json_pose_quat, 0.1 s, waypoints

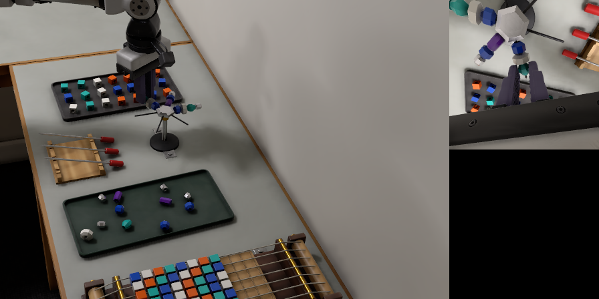R 779 101 98, 1 -1 -100, -94 -34 -1, 15. Base. Camera 279 -969 930, 43 64 -64, 86 -50 7
{"arm": {"position": [0.779, 0.101, 0.098], "rotation": [0.002, -0.819, 0.574, -0.007], "gripper": 0.015}, "base": [0.000, 0.000, 0.000]}

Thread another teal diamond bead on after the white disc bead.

{"arm": {"position": [0.779, 0.100, 0.098], "rotation": [0.003, -0.820, 0.572, -0.001], "gripper": 0.019}, "base": [0.000, 0.000, -0.001]}
